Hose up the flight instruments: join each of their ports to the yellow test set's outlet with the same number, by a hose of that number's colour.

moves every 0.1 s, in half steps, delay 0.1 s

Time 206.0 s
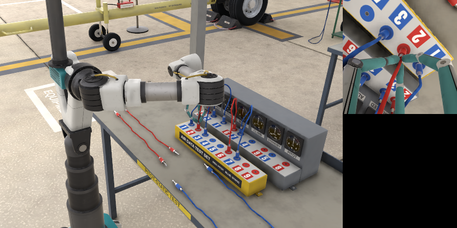C530 R533723630516598506426508566004t500493700i508506700m493504699e531638535

R497514501t500502499i494496499m505497500
R497528501i498498499
R497540501m506497499
R497550501m504499499
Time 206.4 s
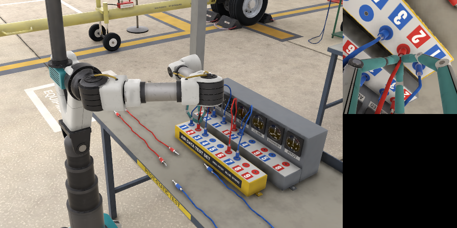C530 R533724630517598507426508566002t500492700i508505699m494502701e531639535

R498552499t500510496i490494497m512494495
R498552499i490495498
R501534498t500513496
R501514498t500514495i490494499m515495494
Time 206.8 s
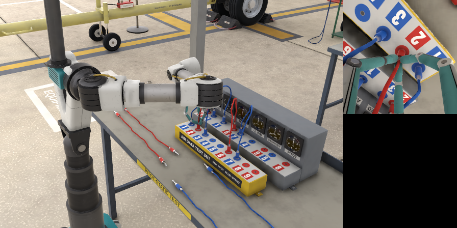C530 R533727630517598507425508566003t500490701i506504696m493501700e531641536

R501506498t500515495i488493499m516494494
Rt500516494i487492497m518493492
R498506499t500517494i485491496m519492492
Rt500518494i484490495m520491491
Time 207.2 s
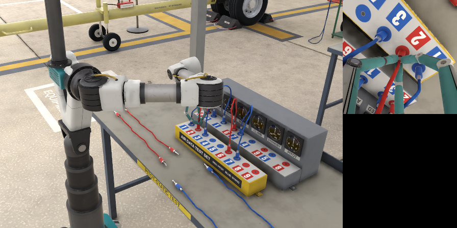C530 R533727630516598506425508566003t500491700i506505697m494501700e531641535

Rt500519493i483489494m522490490
Rt500520492i482488493m523489489
Ri481488493
R497502501t500512494i488492496m515493492
R497496501t500499498i501499500m501502497
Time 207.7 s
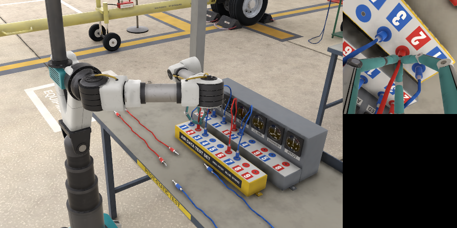C530 R533727630516598506425508566002t500491700i506505697m494501700e531640535

R493488501t500490499i510504502m490508499
R484478496t500489500i512505503m489509500
R463468488499502502500t500490501i511505503m488508501e499478488
R442462478498502504500t500497501i504502501m492505501
